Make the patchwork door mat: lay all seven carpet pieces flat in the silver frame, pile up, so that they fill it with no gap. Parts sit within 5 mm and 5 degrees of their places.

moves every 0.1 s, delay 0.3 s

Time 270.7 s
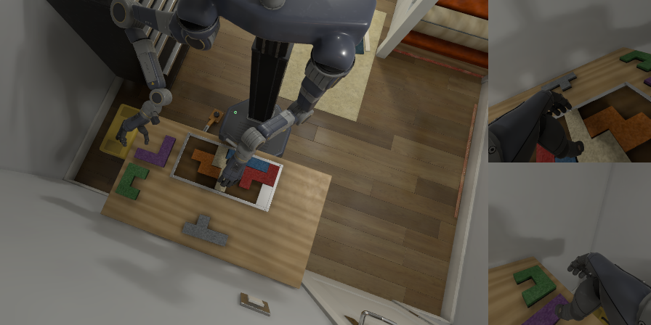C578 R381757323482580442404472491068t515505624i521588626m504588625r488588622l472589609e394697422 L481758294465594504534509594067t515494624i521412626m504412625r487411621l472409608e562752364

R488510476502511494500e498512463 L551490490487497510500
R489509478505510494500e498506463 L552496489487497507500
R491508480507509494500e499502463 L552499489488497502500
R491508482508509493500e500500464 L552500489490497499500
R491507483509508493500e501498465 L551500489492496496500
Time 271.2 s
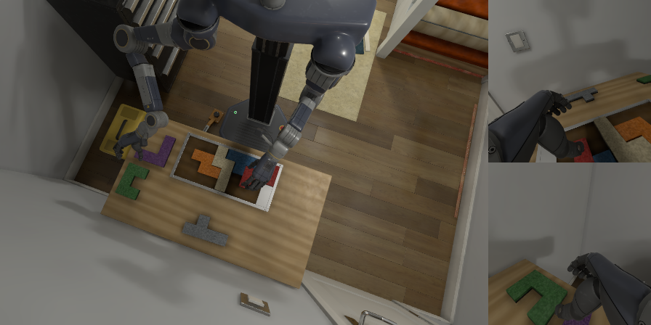C578 R374764309479582446402483512068t515505624i521588626m504588625r488588622l472589609e393705403 L507749288448583482525535590068t515494624i521412626m504412625r487411621l472409608e575747385

R492506483509508493500e503499466 L550500488492496495500
R492506484509507493500e504497466 L550500489492497494500
R492506485509507493500e506496466 L551501489492497493500
R492507485508507493500e508497466 L551500489492496493500
R494509487507506493500 L550500489492496492500
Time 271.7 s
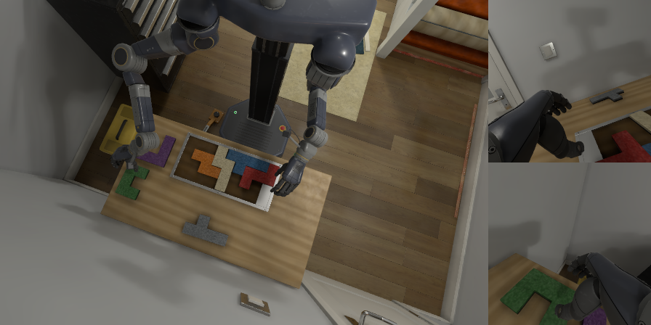C578 R369769299483591463404493526068t515505624i521588626m504588625r488588622l472589609e395704384 L535748281454581464522549584068t515494624i521412626m504412625r487411621l472409608e578744394

R496510491505504495500 L550500489493496491500
R498509496503502498500 L549500489493496491500
R499506499 L548500489493496491500
R500502500500501500500 L545500490494496491500e489508479
L534500493496497493500e491507481
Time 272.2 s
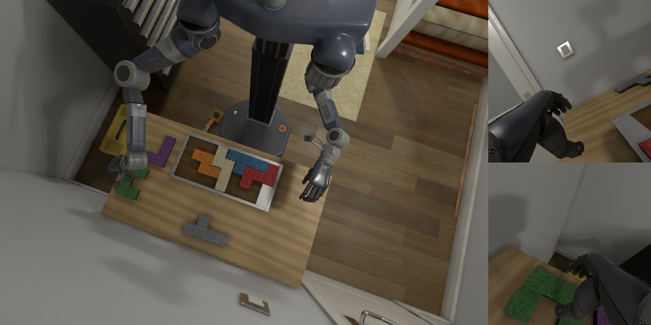C578 R365774293491597477406500535068t515505624i521588626m504588625r488588622l472589609e399704371 L563748274469581450524557578068t515494624i521412626m504412625r487411621l472409608e574746391

L521500495498498496500e493505485
L511500498499499498500
L505499500
hold
hold
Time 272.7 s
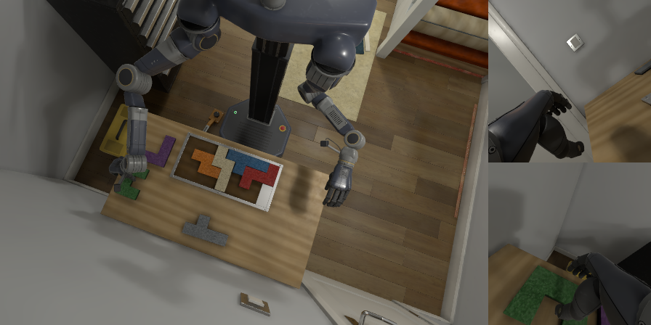C578 R365775292491597477407500536068t515505624i521588626m504588625r488588622l472589609e400704370 L582748270481580443527560575068t515494624i521412626m504412625r487411621l472409608e570749383

hold
hold
R501506501t500505500i500497500m500496500r500496500l500497500
R500512501m500495500r500495500l500496500
R500514501t500505500i500497500m500495500r500495500l500498500
R500511501t500504500i500496500m500495500r500495500l499501499
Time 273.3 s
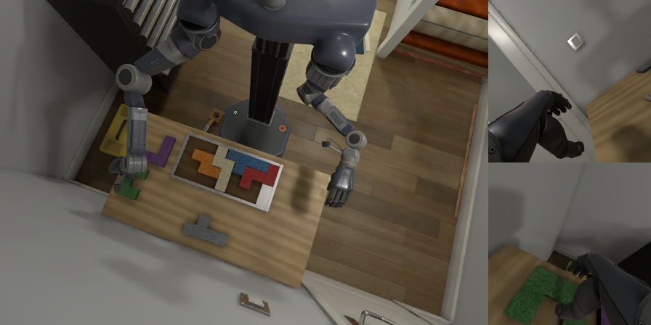C578 R365776293491597477407500536066t515506624i521588626m504587626r488588622l473588610e400705370 L582748270482580443527560575068t515494624i521412626m504412625r487411621l472409608e570749383

R501506502t500504500m500495500r500495500l499503498
R501501501t500504500i500496500m500495500r500495500l499505498
Rt500504500i500496500m500495500r500495500l499508498 L501500501
Rt500504500i500496500m500495500r500495500
Rt500499500i500495500m500495500r500495500
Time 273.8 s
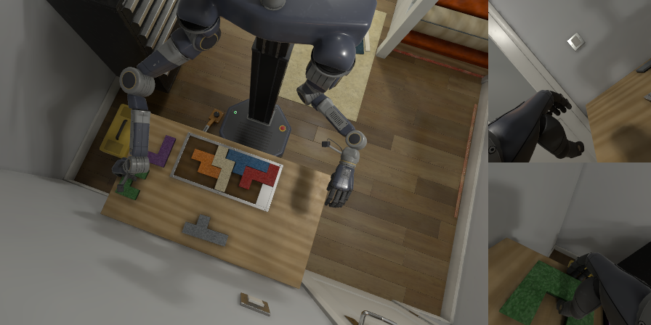C578 R365782293491597477407500536052t515513624i521582626m504579626r488579622l473583611e401707369 L582748270482580443527560575068t515494624i521412626m504412625r487411621l472409608e570749383

Rt500499500i500495500m500499500r500499500
Ri500494500r500501500
Ri500494500
Rt500507499i500496499m500497499r500499500
Rt501524496i500489497m500493498r500497499
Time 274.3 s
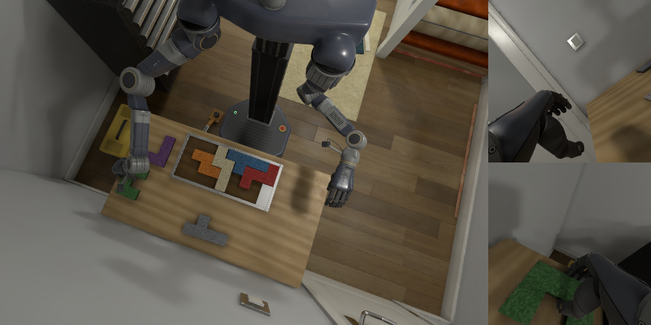C578 R365782293491597477407500536047t515513625i521575626m504575626r488575622l472590609e401707369 L582748270482580443527560575068t515494624i521412626m504412625r487411621l472409608e570749382

Rt503538490i499482495m500489497r500495499l500499500
Rt504541487i499478494m500488497r500494499
R501498501t504541486i499476493m500487496l500498501
R501493501t504541487l500497501
R502486501500499500500t503540487l500498501
R508473499500496500500e492487506
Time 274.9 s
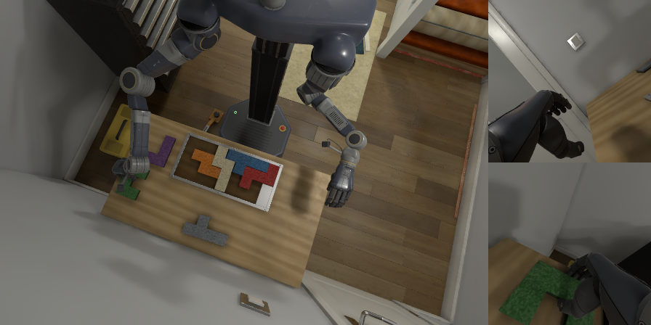C578 R365782293491597477407500536042t515516624i520574625m504574625r487574621l472589609e401707369 L582748270482580443527560575068t515494624i521412626m504412625r487411621l472409608e570749382

R518464498500493500500e489483508
R533473496500489500500t502541486r501495499l500501500e492489508
R545488495500484500500e496497507
R550496493500482500500e499500504
R550498493500482500500e500501501
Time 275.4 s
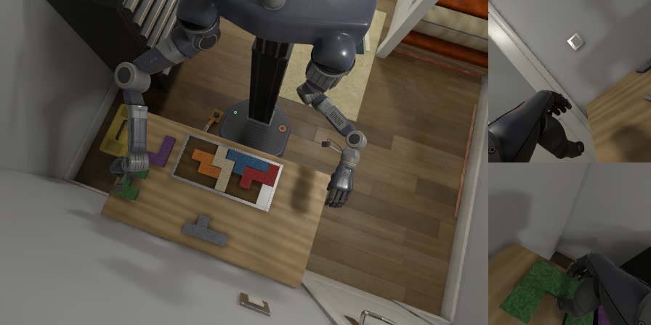C578 R371770292493597477404500529042t516516624i520574625m504574625r487573621l472587610e397702373 L582748270482580443527560575068t515494624i521412626m504412625r487411621l472409608e570749383

R550499492500482500500e501502498
R550499493500482500500e502501496
R550499493500482499500e503501494
R550499493500482499500t501540486e504501492
R550499492499482500500e505501489
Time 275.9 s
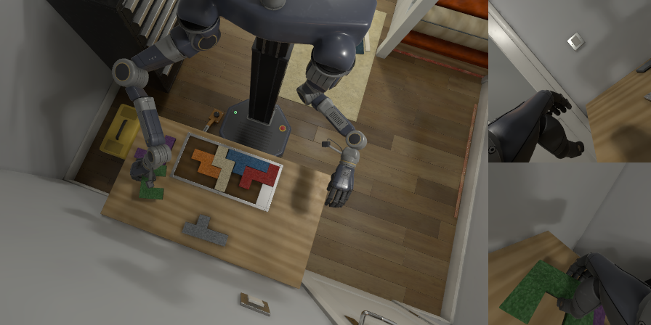C578 R398769288500597476400499495042t516516624i520574625m504574625r488573621l472587610e397702373 L582748270482580443527560575068t515494624i521412626m504412625r487411621l472409608e570749382

R550499492499481500500e506500487
R549499493500482500500e507500485
R549499493500482499500e508500484
R550499493500482499500e509500483
R550499493500482499500e511500482
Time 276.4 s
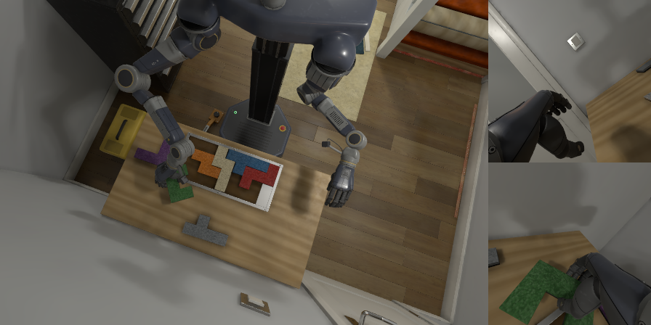C578 R425768284509597477408499462042t516516624i520574625m504574625r488573621l472587610e400703367 L582748270482580443527560575068t515494624i521412626m504412625r487411621l472409608e570749383

R550499493500482500500e512500481
R549499493499482500500e514500480
R549499492499482499500t500540486r500495499e515499480
R549500492500481499500e516499480
R549504492500482500500e519501479
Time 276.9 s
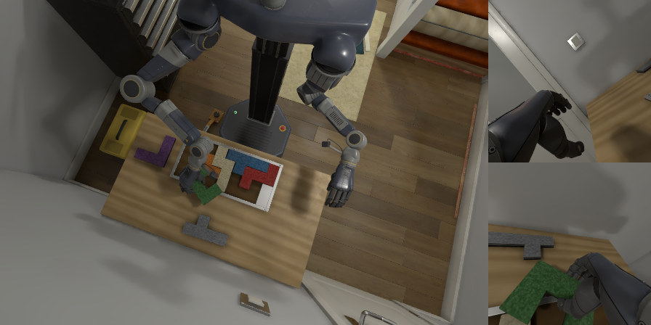C578 R452769280516597482426500433042t516516624i520574625m504574625r488573621l472587610e407703356 L582748270482580443527560575068t515494624i521412626m504412625r487411621l472409608e570749382

R549508493500482500500e522503479
R548509493500482500500e522503481
R545509494499484499500e522503483
R533506496499488499500
R520502498500492500500
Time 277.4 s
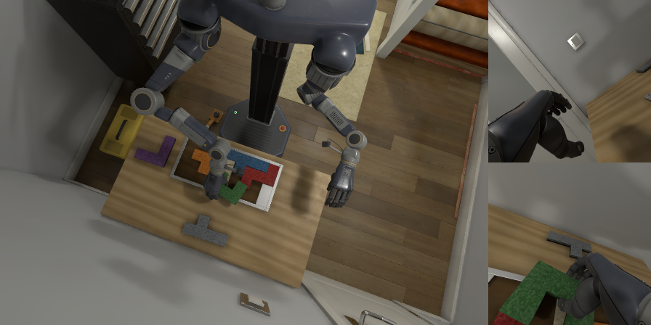C578 R480771276521597489453500412042t514516624i520573625m504574625r487574621l472587610e418703345 L582748270482580443527560575068t515494624i521412626m504412625r487411621l472409608e570749383

R510499499
R503498500500499499500
hold
R500499501
R500499501
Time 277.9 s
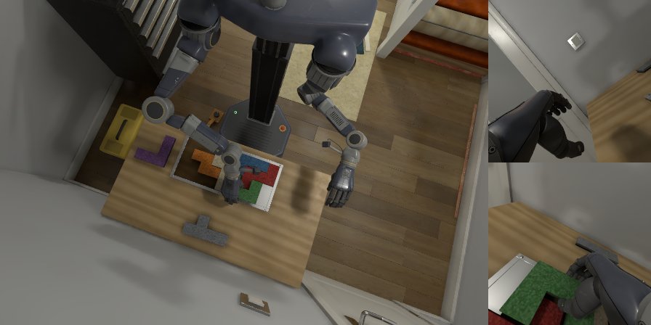C578 R493774274523597492468500405042t514516624i520573625m504574625r487574621l472587610e423704341 L582749270482580443527560575068t515494624i521412626m504412625r487411621l472409608e570749383

hold
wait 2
R499499502
R498499502
hold
hold
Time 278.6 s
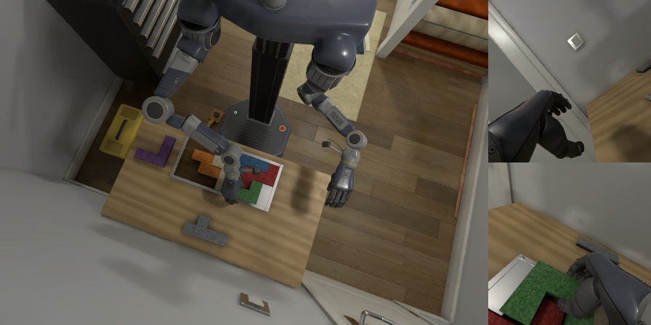C578 R493774274524597492468500405042t514516624i520573625m504574625r487574621l472587610e423704341 L582748270482580443527560575068t515494624i521412626m504412625r487411621l472409608e570749383

R500499501
hold
R500500501
R500502502
R500504502499499499500
R500504502
R499503501500500500500
R500503501
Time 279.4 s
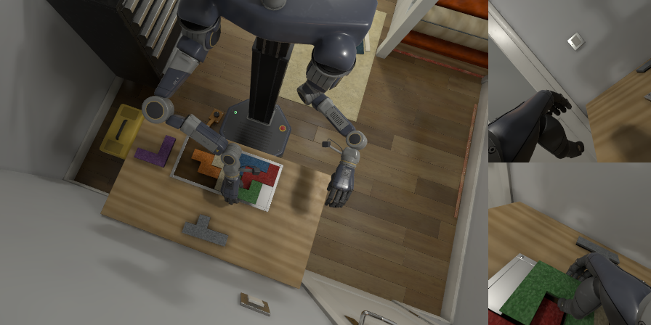C578 R493775274524597492468500405042t514516624i520573625m504574625r487574621l472587610e423705342 L582748270482580443527560575068t515494624i521412626m504412625r487411621l472409608e570749383

R500503501
R500502503
R499500504500501500500
R499499504
hold
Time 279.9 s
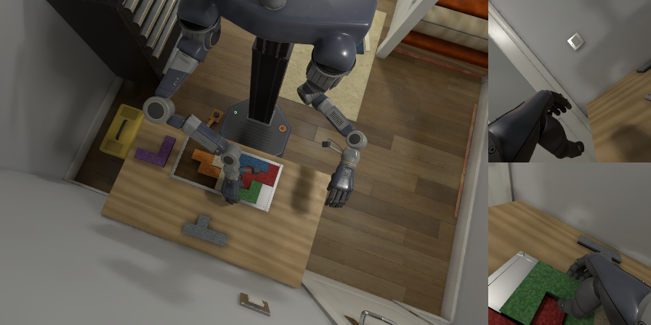C578 R493777274524597492469500405042t514516624i520573625m504574625r487574621l472587610e423706343 L582749270482580443527560575068t515494624i521412626m504412625r487411621l472409608e570749383

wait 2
R500499501t500523495i500487497m500493498r500497500
Rt500502500i500499500m500499500r500499500
Rt500499500i500501500m500501500r500501500l500501500
Rt500498500i500503500m500503500r500503500l500503499
Rt500498500i500504500m500504500r500504500l500504499
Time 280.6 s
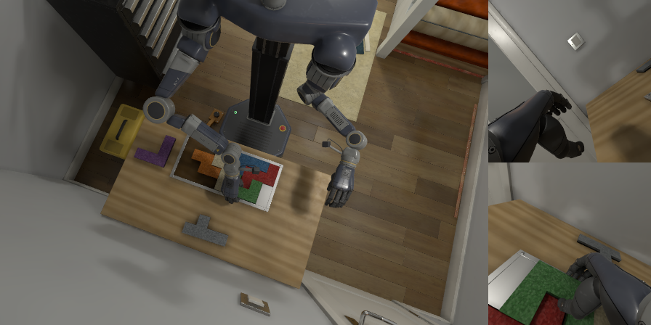C578 R493777275524597492468500405044t514515624i520574625m504574625r487574622l472587610e423706343 L582749270482580443527560575068t515494624i521412626m504412625r487411621l472409608e570749383

Rt500495500i500507500m500507500r500507500l500507497
Ri500507500m500506500r500507500l500507497
Rt500498500i501504500l500504498
Rl500502499
Rl499500500
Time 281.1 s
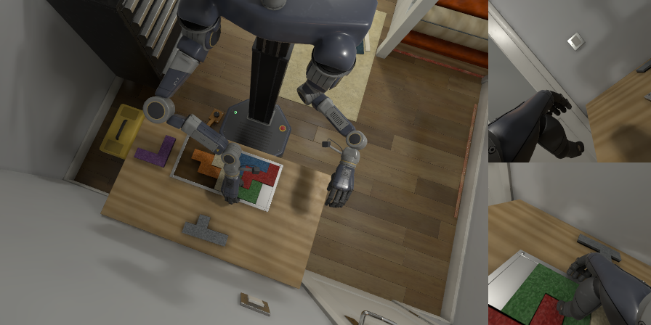C578 R493777275524597492468500405057t514510624i520582625m504581625r487581622l473592608e423706343 L582748270482580443527560575068t515494624i521412626m504412625r487411621l472409608e570749383

Rt501501500l500499500
Rl499499500
Rl500497500
Rl499498500
hold
hold
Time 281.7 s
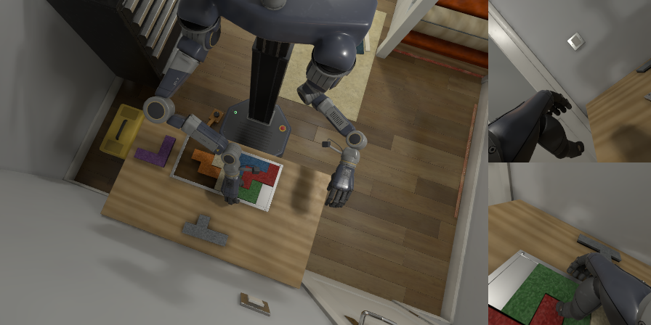C578 R493777275524597492468500405058t515510624i521583626m503583625r487583622l473586610e423706343 L582748270482580443527560575068t515494624i521412626m504412625r487411621l472409608e570749383

R497492499e497493498
R491485495499500500500e493488499
R479482487497500500500e488487503
R468482478494500500500t500496500i500504500m501505500r500504500l500506499e484490508
R463484474491501501500t500495500i500505500r500505500l500507498e484493510
